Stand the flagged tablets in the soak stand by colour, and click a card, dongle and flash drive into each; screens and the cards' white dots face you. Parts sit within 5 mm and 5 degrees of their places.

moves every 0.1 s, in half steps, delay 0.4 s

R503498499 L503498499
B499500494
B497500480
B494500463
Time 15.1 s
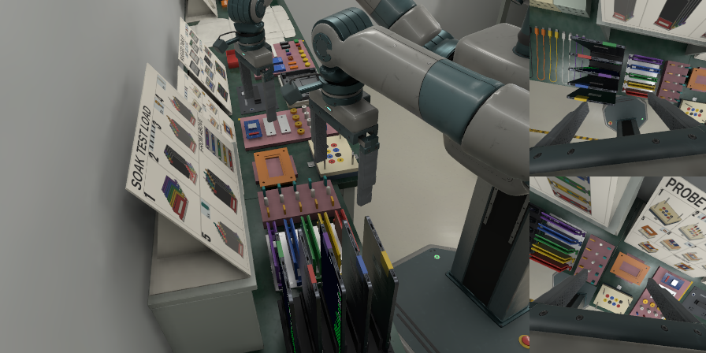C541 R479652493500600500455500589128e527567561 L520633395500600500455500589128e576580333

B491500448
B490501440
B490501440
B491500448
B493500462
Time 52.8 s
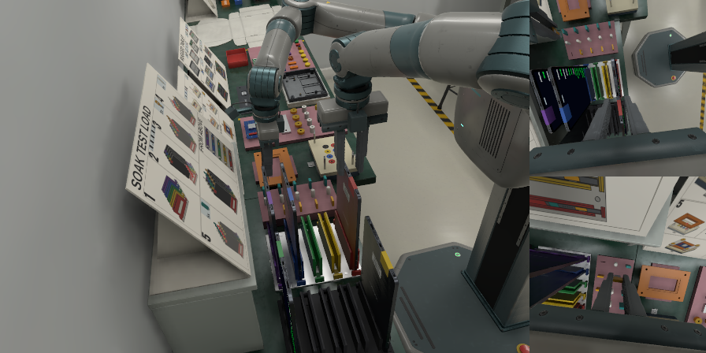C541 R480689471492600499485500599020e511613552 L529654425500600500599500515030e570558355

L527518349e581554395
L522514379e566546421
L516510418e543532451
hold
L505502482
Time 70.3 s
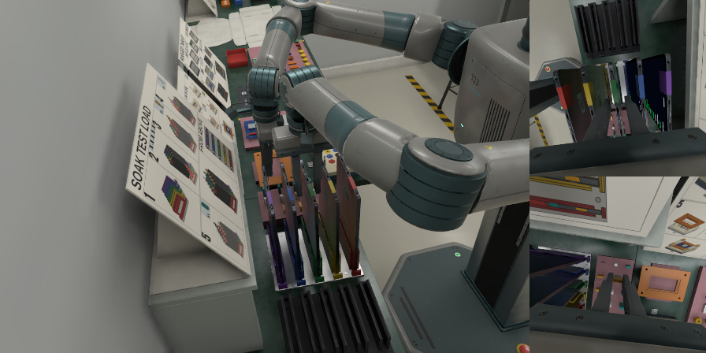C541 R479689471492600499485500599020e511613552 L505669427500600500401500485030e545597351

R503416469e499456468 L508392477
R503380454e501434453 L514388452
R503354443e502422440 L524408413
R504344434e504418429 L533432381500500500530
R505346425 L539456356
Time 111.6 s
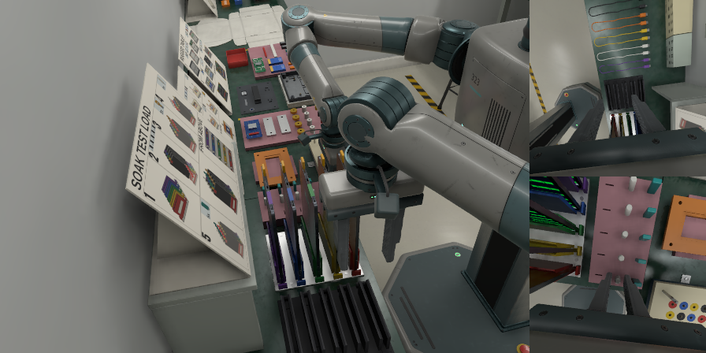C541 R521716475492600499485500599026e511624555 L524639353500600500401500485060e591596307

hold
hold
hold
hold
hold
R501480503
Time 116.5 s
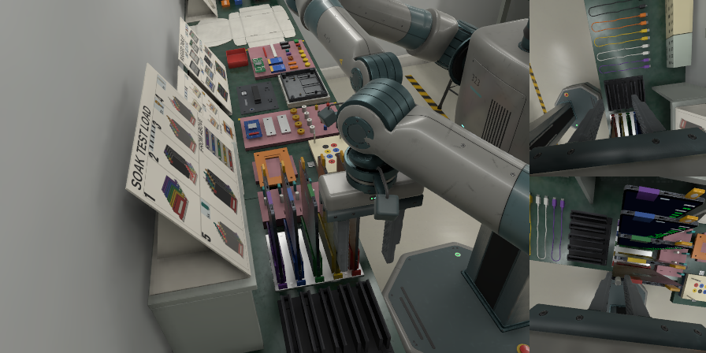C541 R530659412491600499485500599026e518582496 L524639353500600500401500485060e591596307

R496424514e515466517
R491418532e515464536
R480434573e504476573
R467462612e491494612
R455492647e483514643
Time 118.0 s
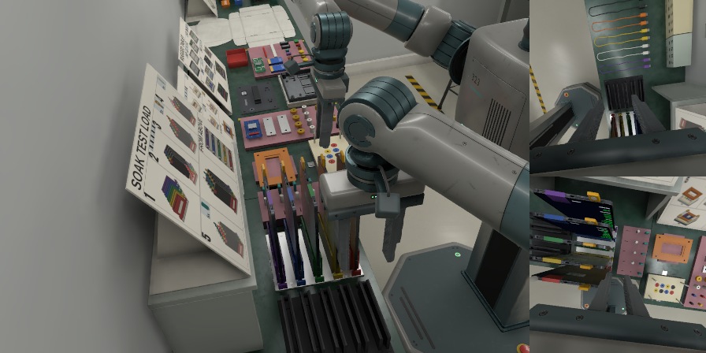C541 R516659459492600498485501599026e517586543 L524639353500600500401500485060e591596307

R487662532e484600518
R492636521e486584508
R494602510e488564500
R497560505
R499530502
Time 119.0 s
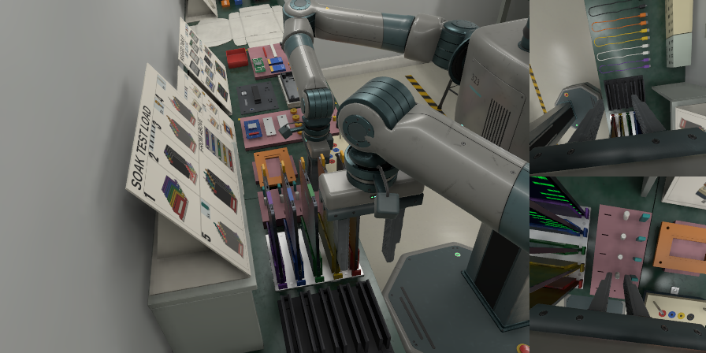C541 R510709474492600499485500599026e512619556 L524639353500600500401500485060e591596307

R502532501
R502544501
R502542501
R502530501
hold
hold
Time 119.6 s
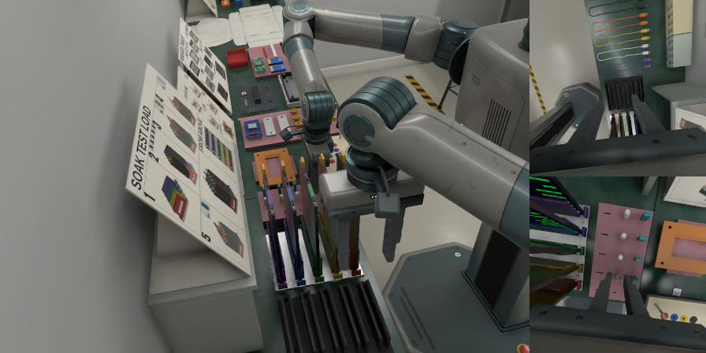C541 R510712474492600499485500599026e512620556 L524639353500600500401500485060e591596307

hold
hold
R502498501500500500474
hold
hold
hold
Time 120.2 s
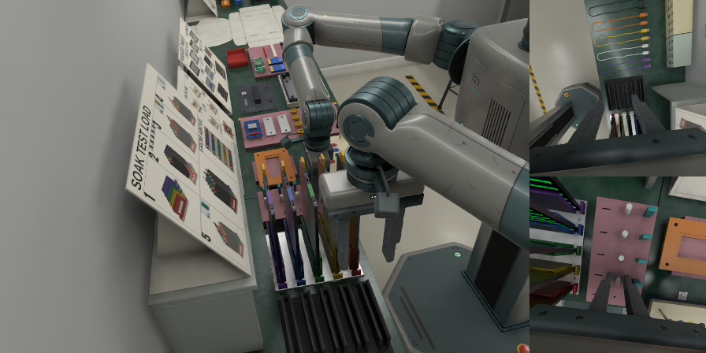C541 R510717474492600499485500599026e511624556 L524639353500600500401500485060e591596307

hold
hold
R502480501
R502456501
R500414500e508446505
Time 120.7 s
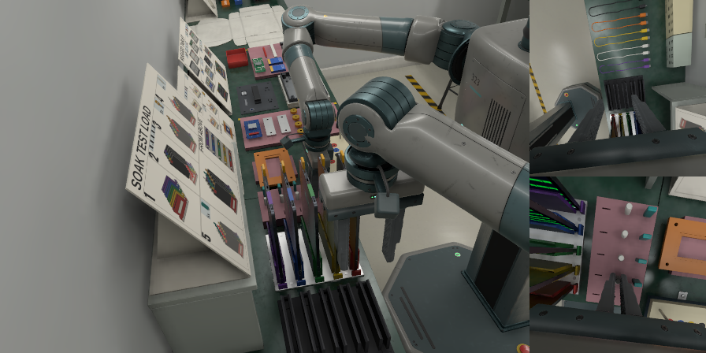C541 R510717474492600499485500599011e511624555 L524639353500600500401500485060e591596307

R501378498e514422509
R502350489e515406498
R505340477e515402488
R507336462
R509338449
R511338438
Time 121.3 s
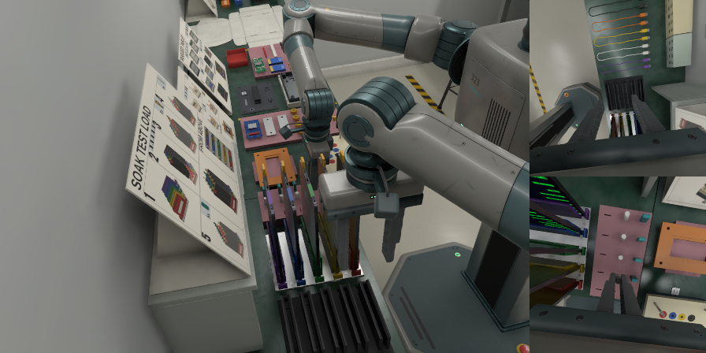C541 R510706473491600499485500599011e512617557 L524639353500600500401500485060e591596307

R514340433
R516342425e514408429
R517350416e516410415
R519372399e513420397
R523400382e509436378
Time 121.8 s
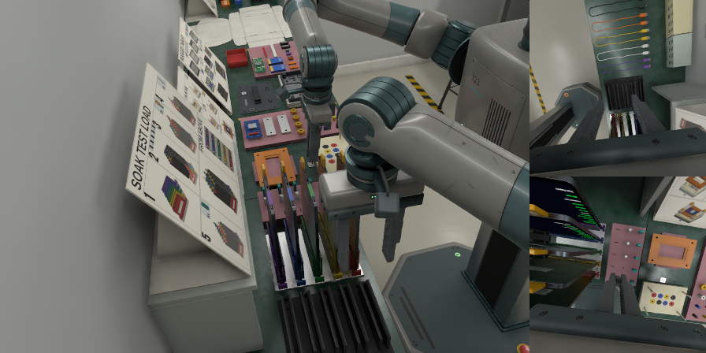C541 R510677467491600499485500599011e515598551 L524639353500600500401500485060e591596307

R525446362e501460359
R527488349e497482347
R527524345e496504341
R527544349e497518347
R522546375
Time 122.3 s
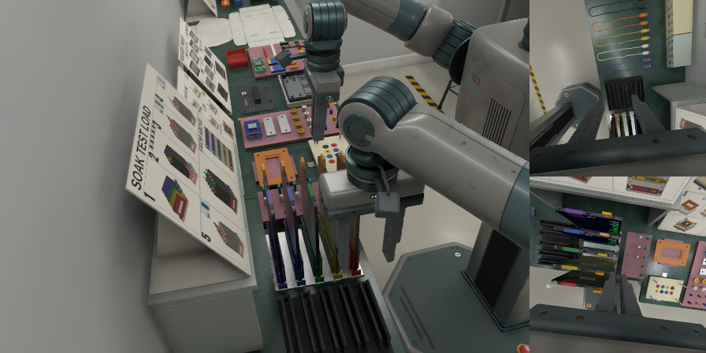C541 R514646448492600499485500599011e517581533 L524639353500600500401500485060e591596307

R517540406
R510524447
R506514475
hold
hold
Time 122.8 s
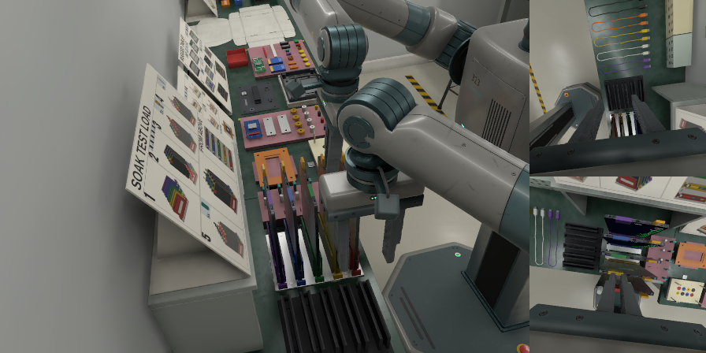C541 R518649418492600500485499599011e517580503 L524639353500600500401500485060e591596307

hold
hold
R501502503
R501506503
R502516504
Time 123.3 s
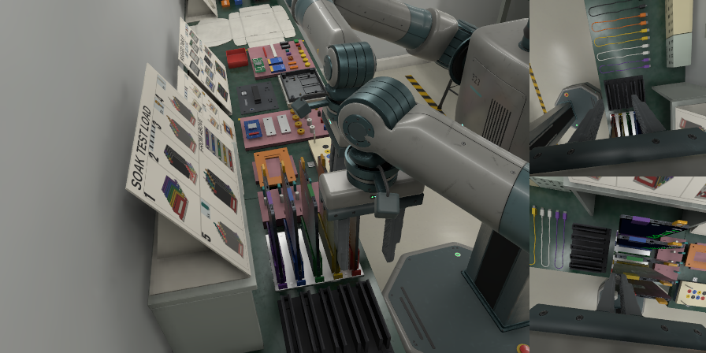C541 R519652411492600499485500599011e517582496 L524639353500600500401500485060e591596307

R502526504
R502534504
R501534503
R502528501
hold
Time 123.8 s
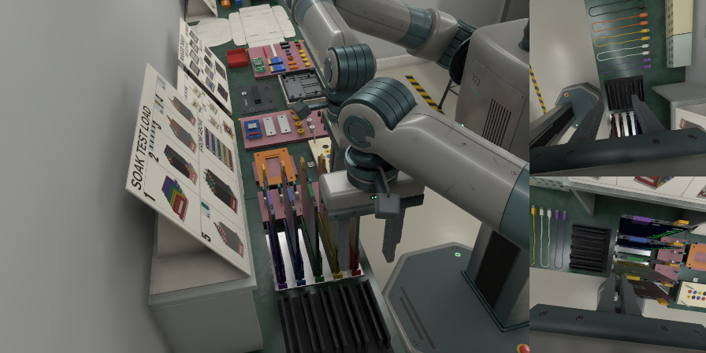C541 R519653411492600499485500599011e517582496 L524639353500600500401500485060e591596307

hold
hold
hold
R501504503
R501500503500500500515
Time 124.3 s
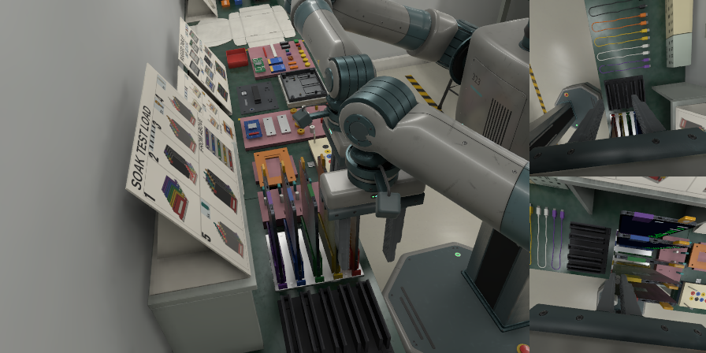C541 R519658411491600499485500599011e516585496 L524639353500600500401500485060e591596307

hold
hold
hold
R504492505
R502474504
R502454504
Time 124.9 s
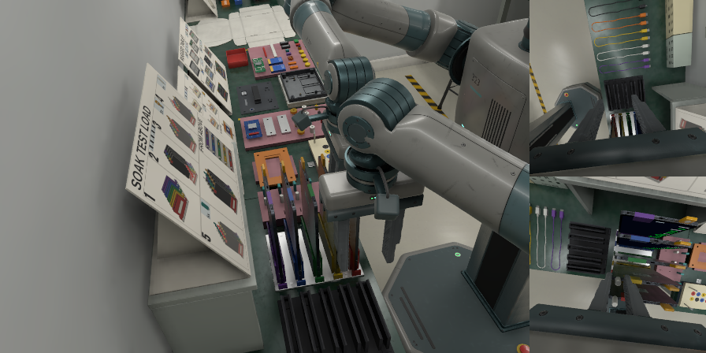C541 R519659411492600499485500599026e516585496 L524639353500600500401500485060e591596307

R498430511e515468510
R494420525e516464524
R480434565e505472563
R468458607e493490602
R456486645e485508640
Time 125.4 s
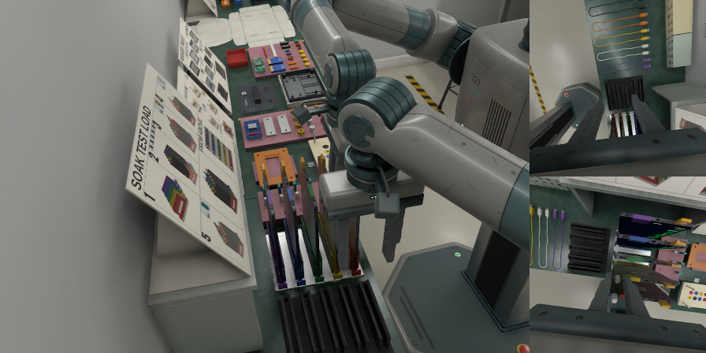C541 R519654411491600499485500599026e516584496 L524639353500600500401500485060e591596307

R450506665e485522659
R449530671e488538665
R452552666e492550658
R458584649
R467612628
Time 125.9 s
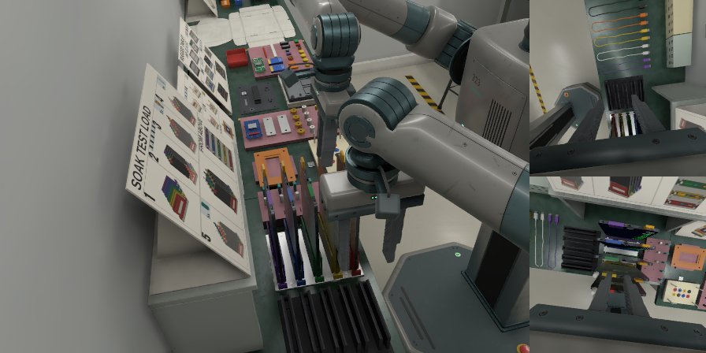C541 R514645428491600498485500599026e517579511 L524639353500600500401500485060e591596307

R472638605
R476652587e489592578
R479662572
R482664559
R486666545
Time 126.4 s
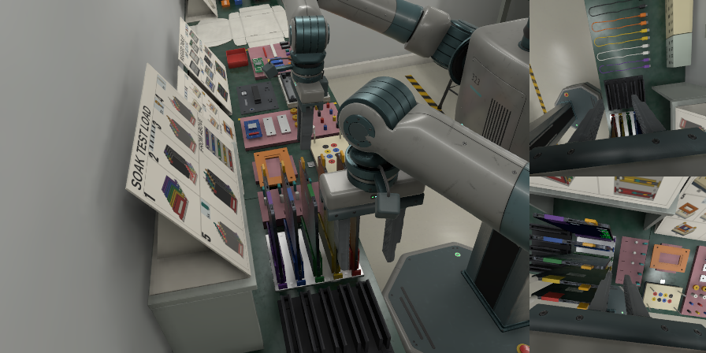C541 R505659458491600498485500599026e516589542 L524639353500600500401500485060e591596307

R487662532e485596516
R490636520e486582503
R494602510e489560498
R498560503e493536493
hold
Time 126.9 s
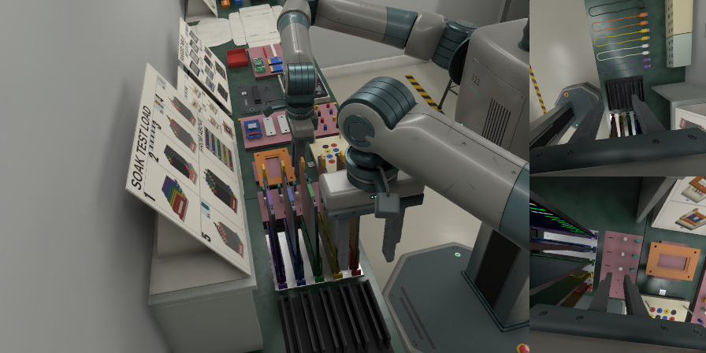C541 R500692470492600499485500599026e513608554 L524639353500600500401500485060e591596307

R502510501
hold
hold
hold
R502516501
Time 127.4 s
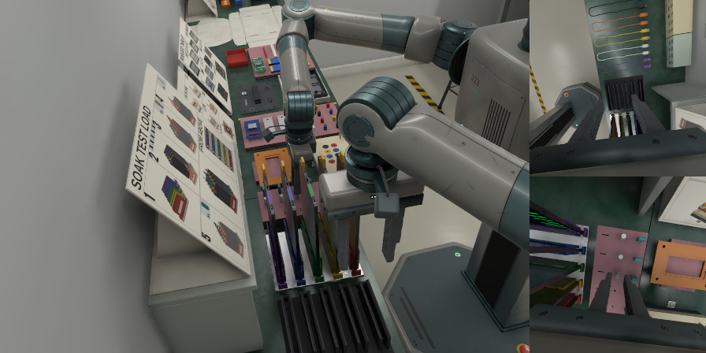C541 R499708472492600499486500599026e511619554 L524639353500600500401500485060e591596307

R502532501
R502544501
R502542501
R500530500
R502516501
hold
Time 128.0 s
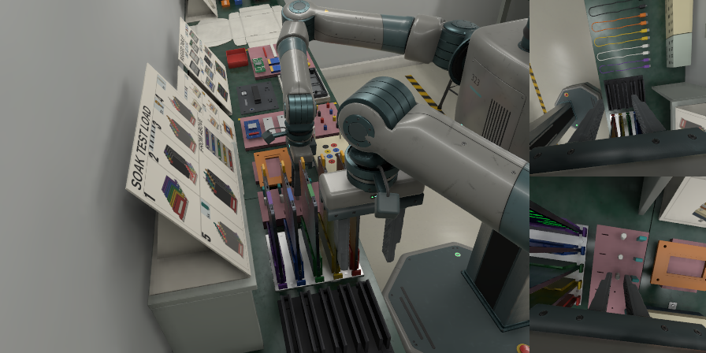C541 R499711472491600499485500599026e511621554 L524639353500600500401500485060e591596307

hold
hold
R501498503500500500474
hold
hold
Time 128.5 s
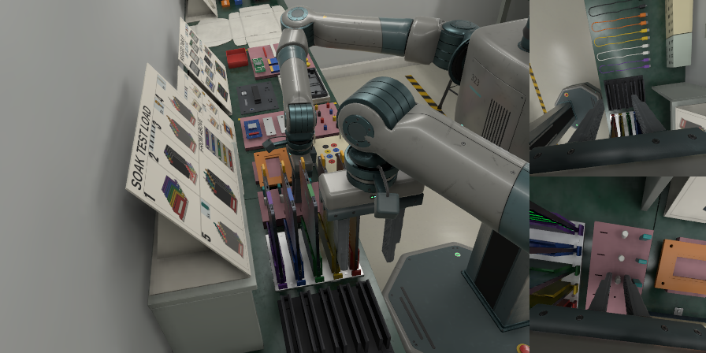C541 R499717472492600499486500599026e510624554 L524639353500600500401500485060e591596307

R502498501
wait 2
R502480501
R502456501
R502414501e508448510
R503378499e511428505
R502350489e513414499
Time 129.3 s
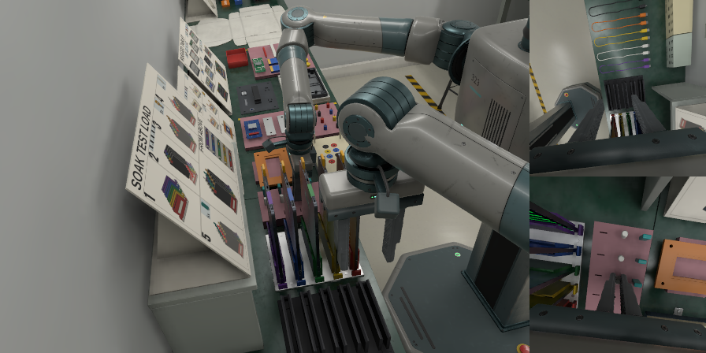C541 R499717472492600499486500599011e510624554 L524639353500600500401500485060e591596307

R505340477e511412486
R506336461e509408468
R509336449e508408453
R511338438e509408442
R515340431e509412433
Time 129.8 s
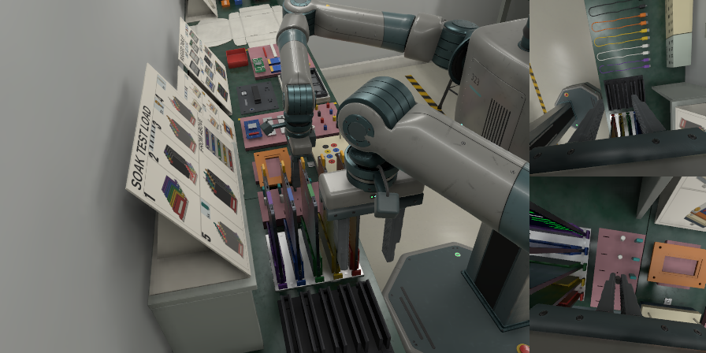C541 R498700472491600499486500599011e512614555 L524639353500600500401500485060e591596307

R516344425e510414424
R517350416e512418413
R519372399e510428398
R523400382e507442377
R525446362e501464359
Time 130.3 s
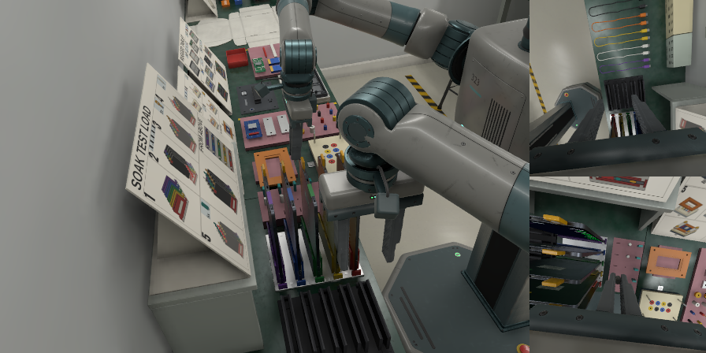C541 R500668461492600499486500599011e514596547 L524639353500600500401500485060e591596307

R527488349e498486350
R527524342e497508344
R525542348e500522351
R522546375e501526378
R517538409
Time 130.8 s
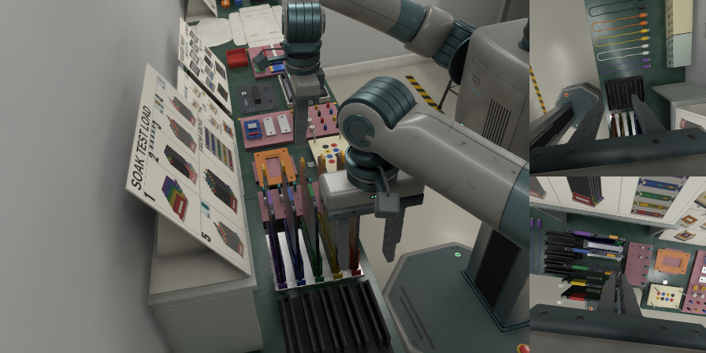C541 R503644441492600499486499599011e516582526 L524639353500600500401500485060e591596307

R511524448
R505512477
hold
hold
hold
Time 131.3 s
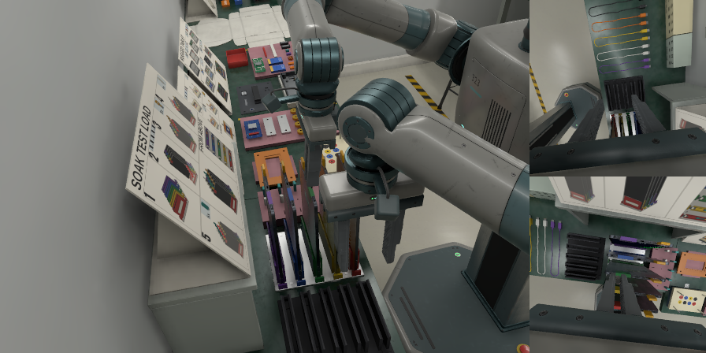C541 R507651412492600500486499599011e516584498 L524639353500600500401500485060e591596307

hold
R503502502
R502508504
R502518504
R501528506
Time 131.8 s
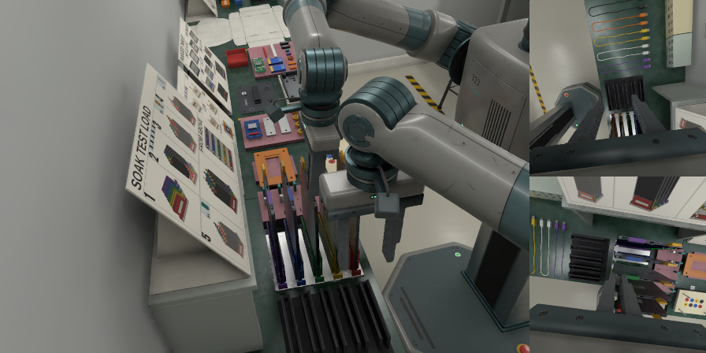C541 R508652409492600499485500599011e516585495 L524639353500600500401500485060e591596307

R501534503
R501534503
R502528501
hold
R502516501
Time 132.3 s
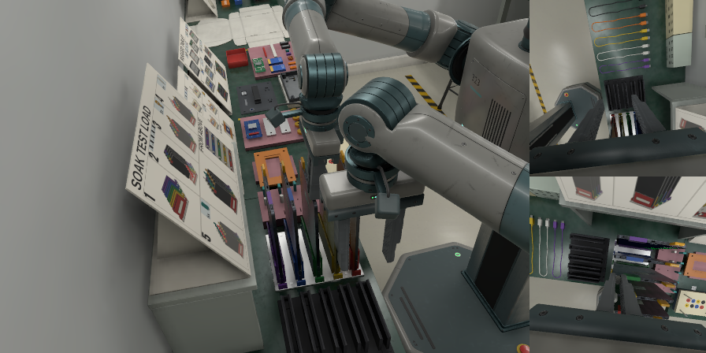C541 R508655409492600499486500599011e516586495 L524639353500600500401500485060e591596307

hold
hold
R502506501
R501502503500500500515
R501500503
hold
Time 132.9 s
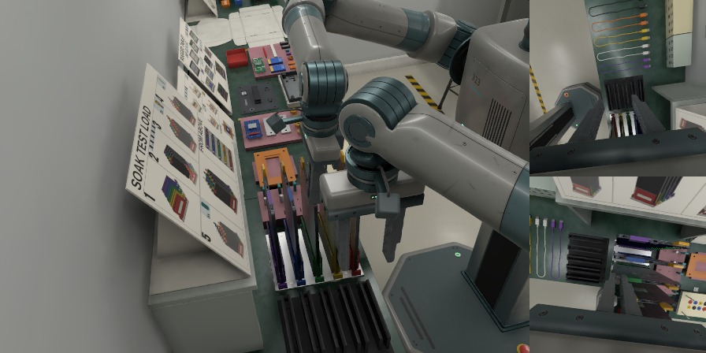C541 R508658409491600499486500599011e515588495 L524639353500600500401500485060e591596307

hold
hold
hold
R503494502
R503478502
R502458504
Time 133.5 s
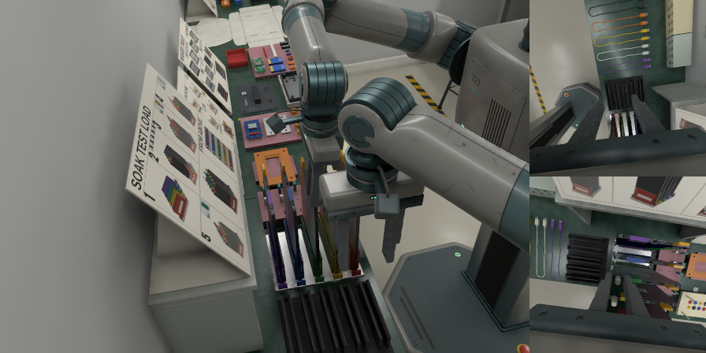C541 R508658409491600499486499599026e515588495 L524639353500600500401500485060e591596307

R500434507
R497424517e514466511
R486434545e507470538
R477452578e498480570
R466478613e488498606
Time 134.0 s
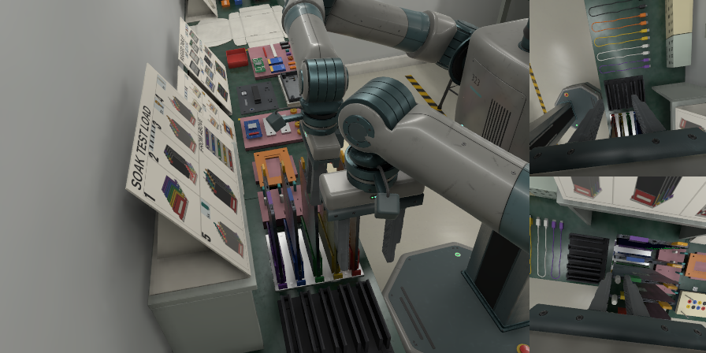C541 R508656409491600499486500599026e515587495 L524639353500600500401500485060e591596307

R457496639e485510628
R453514653e487522641
R454528655e490532643
R459550647e492544637
R464572636e492556625
